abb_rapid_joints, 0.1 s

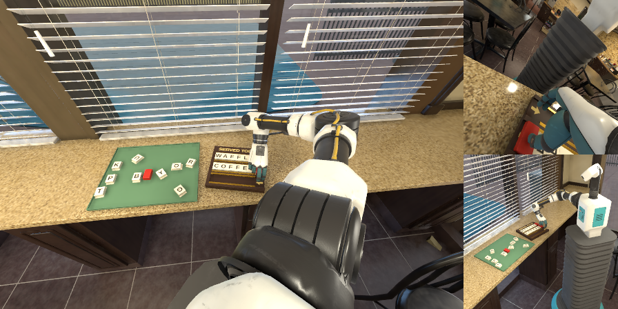R joints -20 78 81 111 -93 -132, 206 -549 52, 0 1 -100, -47 88 1, 57, tips 15 11 124, 24 82 126, 6 82 125, -10 40 66, -21 39 59. Torso joints 442. Base. Head -56 46. Camera 35 -74 676, 39 -57 -72, -83 -56 0
MoveAbsJ [-19.8,78.4,81.2,110.5,-92.8,-132.2], vmax, fine, tool0;
g_MoveTo 56.6;
Set_thumb [14.8,10.6,124.2];
Set_index [23.6,82.3,125.5];
Set_middle [6.3,82.1,125.3];
Set_ring [-9.9,40.4,66.0];
Set_little [-21.4,39.0,59.5];
Set_torso [442.4];
Set_base [0.0,0.0,0.0];
Set_head [-56.0,45.9];

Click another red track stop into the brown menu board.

MoveAbsJ [-17.9,76.0,80.4,108.0,-94.4,-132.2], vmax, fine, tool0;
g_MoveTo 56.4;
Set_thumb [14.7,11.0,124.1];
Set_index [23.5,82.3,125.6];
Set_middle [6.3,81.5,125.3];
Set_ring [-9.9,40.5,66.1];
Set_little [-21.1,39.1,59.5];
Set_head [-55.9,45.8];
